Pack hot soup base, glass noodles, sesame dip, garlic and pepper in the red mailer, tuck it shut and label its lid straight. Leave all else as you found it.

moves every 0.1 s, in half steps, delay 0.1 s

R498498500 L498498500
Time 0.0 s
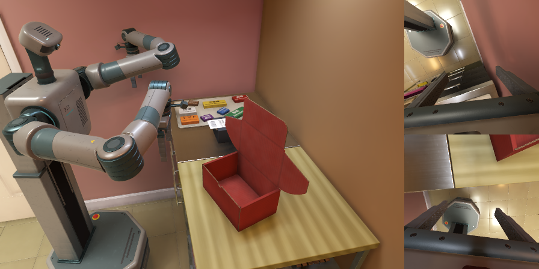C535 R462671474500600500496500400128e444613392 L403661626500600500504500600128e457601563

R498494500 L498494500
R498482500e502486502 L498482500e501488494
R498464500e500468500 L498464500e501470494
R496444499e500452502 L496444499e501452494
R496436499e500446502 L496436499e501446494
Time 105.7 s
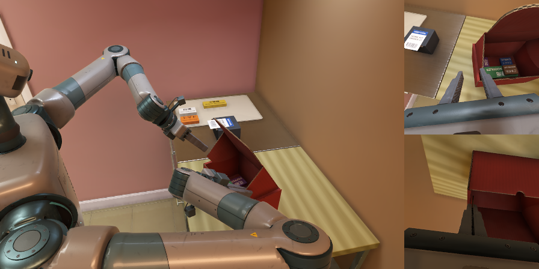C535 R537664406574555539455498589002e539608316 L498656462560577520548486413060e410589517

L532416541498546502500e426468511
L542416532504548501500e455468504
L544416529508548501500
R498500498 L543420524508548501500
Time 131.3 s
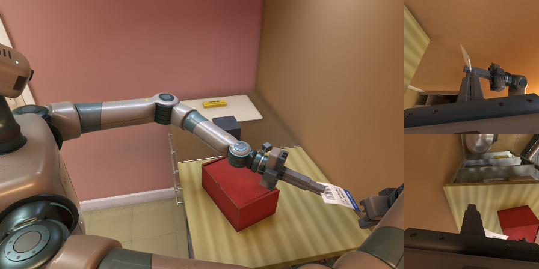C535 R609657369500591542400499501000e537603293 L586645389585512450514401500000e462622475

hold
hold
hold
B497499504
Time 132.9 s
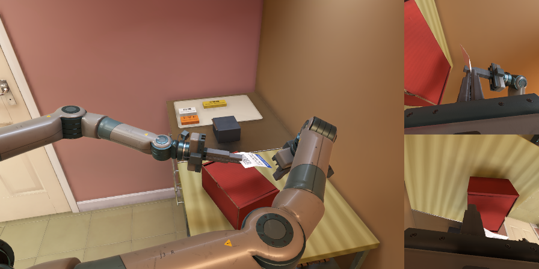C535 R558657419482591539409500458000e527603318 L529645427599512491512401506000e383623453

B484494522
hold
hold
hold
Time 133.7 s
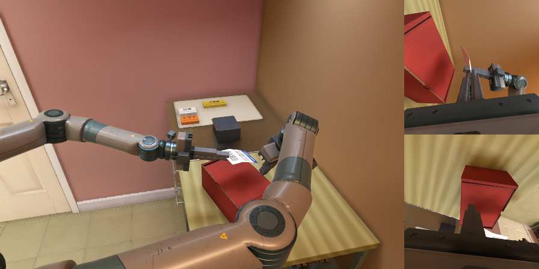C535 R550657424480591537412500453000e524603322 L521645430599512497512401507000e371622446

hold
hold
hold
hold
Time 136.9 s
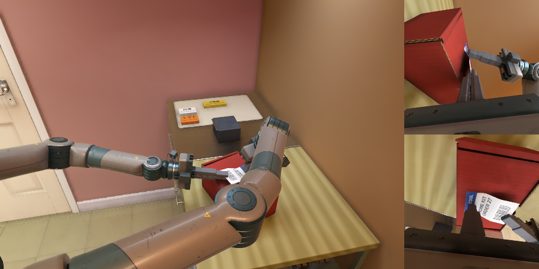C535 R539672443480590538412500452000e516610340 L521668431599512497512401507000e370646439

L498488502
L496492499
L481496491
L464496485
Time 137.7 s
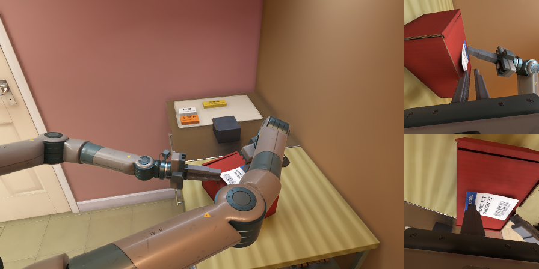C535 R539672443480590538412500452000e516610340 L514665430599512497512401507014e365643443

R489488494 L444436595
R477474489 L442430605
R455472475 L442426607
R438478465 L441426603
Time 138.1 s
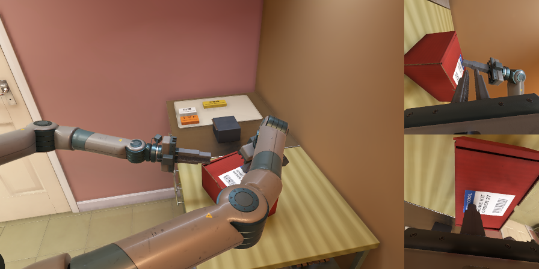C535 R538671442480591537412500452000e517610339 L505656445599512497512401507014e355635450

R444500466 L449436588
R465516479 L460450569500500500540
R485524492 L476472543500500500540
R494524499 L489486523500500500540
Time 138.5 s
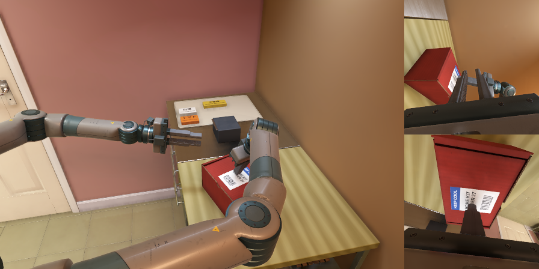C535 R530670438480591537412501452000e521609330 L497646459599512497512401507038e347626455

R496514501 L495496507500500500538
R494502499
R489488494
R477474489
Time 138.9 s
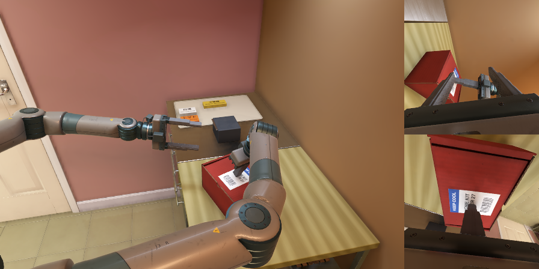C535 R530672438480591537412501452000e521611330 L497645461599512497512401507090e345625455

R455472475
R438480467
R446502468
R466516481
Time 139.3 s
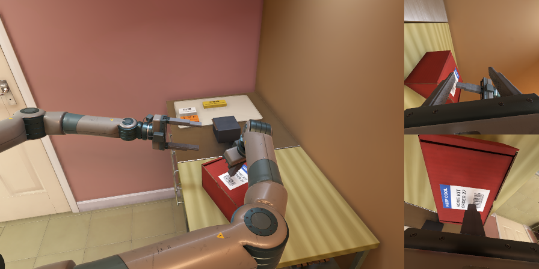C535 R523669434480591537412501452000e523609325 L497646461599512497512401507090e345625455

R485524492
R494524499
hold
hold
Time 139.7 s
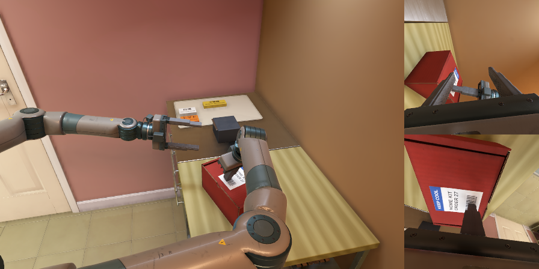C535 R521673433480591537412500452000e524611323 L497646461599512497513401507090e345625455

hold
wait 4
L500498498
hold
hold
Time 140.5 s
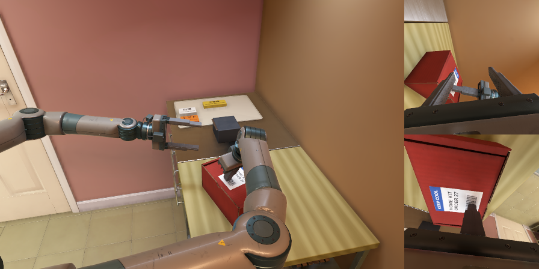C535 R521673433480590538412500452000e524611323 L497645461599512497512401507090e345625455

hold
hold
R496484497
R499462492498500500540
R506438471500500500540e507466481 Le504502499
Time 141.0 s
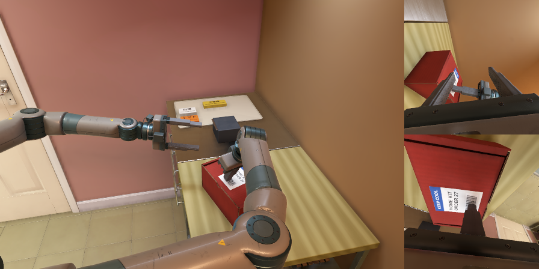C535 R521672433480591537412500452000e524611323 L497646461599512497513401507090e346625455

R517424442500500500540
R525424413500500500540
R531430397500500500540 L497496495
R534438394500500500516
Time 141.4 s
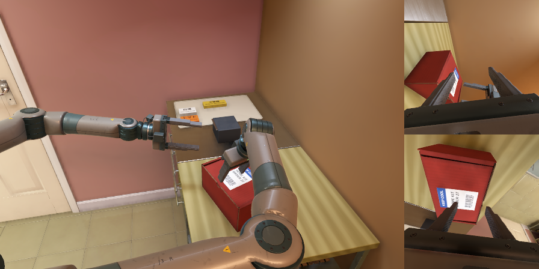C535 R524661424480591537412500452085e526605315 L497645461599512497512401507090e346625455

R535444398
R529454413
R520462432
R508476459
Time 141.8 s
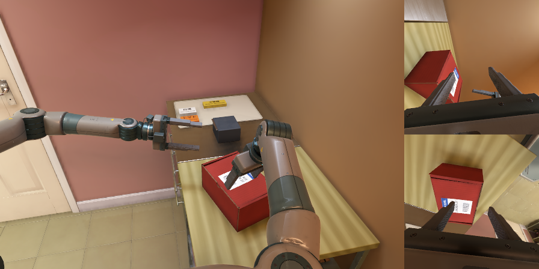C535 R530653408480591538412501452090e529602300 L497646460599512497513401507090e346625455

hold
hold
hold
hold
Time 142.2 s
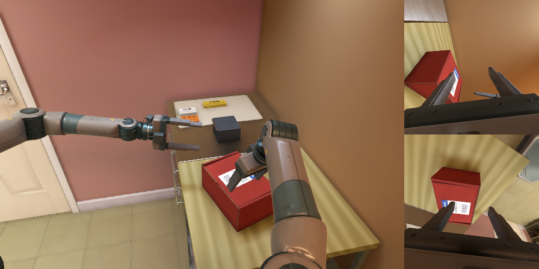C535 R531651404480591537412500452090e529601295 L497646461599512497512401507090e346625455

hold
hold
hold
hold
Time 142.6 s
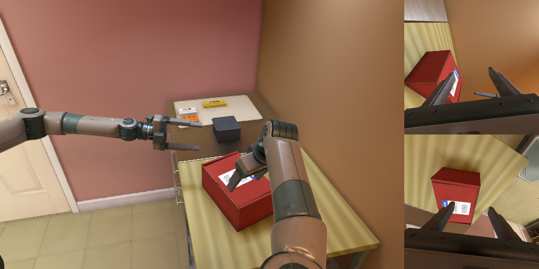C535 R531651404480591537412500452090e529601296 L497646460599512497513401507090e346625455

hold
hold
hold
hold
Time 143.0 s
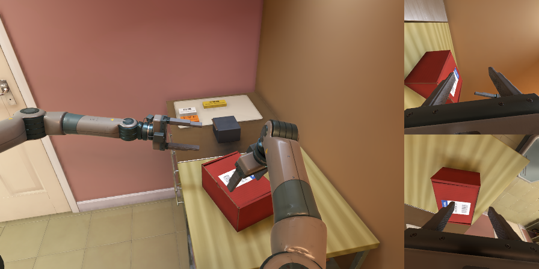C535 R531651404480591537412500452090e529601296 L497646460599512497513401507090e346625455

done
